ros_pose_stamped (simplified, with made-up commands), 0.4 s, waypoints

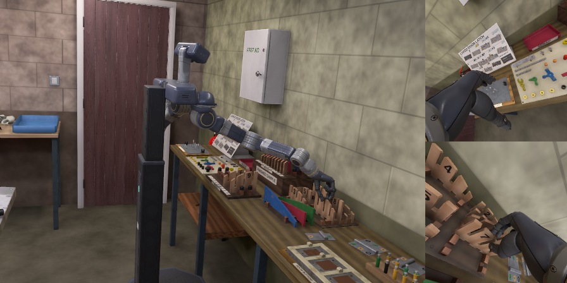R 614 -488 104, 13 -25 -96, 99 0 13, 18, tips 15 30 125, 24 63 125, 6 63 125, -10 41 66, -22 39 59. L 221 611 289, -1 0 -100, -97 -26 1, 96, tips 15 12 123, 21 -106 124, 4 -106 125, -13 -107 122, -28 -104 102. Base. Camera -466 -1918 710, 32 92 -22, 95 -32 7
right_pose: {position: {x: 0.6137, y: -0.4880, z: 0.1043}, orientation: {x: 0.704, y: 0.695, z: -0.042, w: 0.137}}
right_gripper: {position: 0.0177}
right_thumb: {thumb_x: 0.0148, thumb_y: 0.0304, thumb_z: 0.1246}
right_index: {index_x: 0.0236, index_y: 0.0629, index_z: 0.1252}
right_middle: {middle_x: 0.0062, middle_y: 0.0632, middle_z: 0.1251}
right_ring: {ring_x: -0.0103, ring_y: 0.0405, ring_z: 0.0656}
right_little: {little_x: -0.0217, little_y: 0.0394, little_z: 0.0592}
left_pose: {position: {x: 0.2211, y: 0.6107, z: 0.2886}, orientation: {x: 0.793, y: -0.609, z: -0.003, w: 0.003}}
left_gripper: {position: 0.0960}
left_thumb: {thumb_x: 0.0151, thumb_y: 0.0121, thumb_z: 0.1231}
left_index: {index_x: 0.0211, index_y: -0.1057, index_z: 0.1242}
left_middle: {middle_x: 0.0040, middle_y: -0.1062, middle_z: 0.1253}
left_ring: {ring_x: -0.0125, ring_y: -0.1069, ring_z: 0.1215}
left_little: {little_x: -0.0281, little_y: -0.1044, little_z: 0.1022}
base: {forward: 0.0000, left: 0.0000, turn_left: 0.000}

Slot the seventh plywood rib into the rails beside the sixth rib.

right_pose: {position: {x: 0.6129, y: -0.4891, z: 0.0943}, orientation: {x: 0.705, y: 0.694, z: -0.042, w: 0.137}}
right_thumb: {thumb_x: 0.0147, thumb_y: 0.0304, thumb_z: 0.1246}
right_index: {index_x: 0.0236, index_y: 0.0626, index_z: 0.1253}
right_middle: {middle_x: 0.0062, middle_y: 0.0631, middle_z: 0.1253}
right_ring: {ring_x: -0.0103, ring_y: 0.0406, ring_z: 0.0655}
right_little: {little_x: -0.0215, little_y: 0.0392, little_z: 0.0592}
left_pose: {position: {x: 0.2211, y: 0.6107, z: 0.2884}, orientation: {x: 0.793, y: -0.609, z: -0.003, w: 0.003}}
base: {forward: -0.0002, left: 0.0000, turn_left: 0.000}
